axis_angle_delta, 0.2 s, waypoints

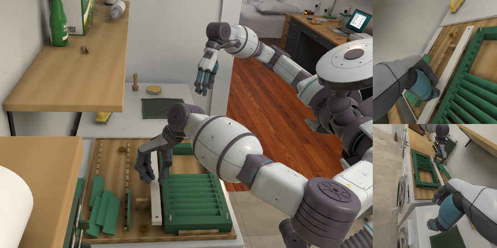R 557 -398 196, 0 0 -100, 59 81 0, 56, tips 21 19 153, 34 96 154, 9 96 155. L 799 105 101, -4 17 -98, -85 52 13, 16, tips 21 -40 153, 29 -76 155, 5 -76 155. Base. Camera 873 1059 825, -14 -87 -48, -99 12 7

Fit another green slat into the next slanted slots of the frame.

right position: 0.0 0.0 0.0; thumb: 0.0 0.0 0.0
left position: 2.4 1.9 0.0; rotation: -0.27 -0.32 0.91 9.4; gripper: 1.6; thumb: 0.0 0.0 0.0; index: 0.0 0.0 0.0; middle: 0.0 0.0 0.0
base: 0.0 0.0 0.0
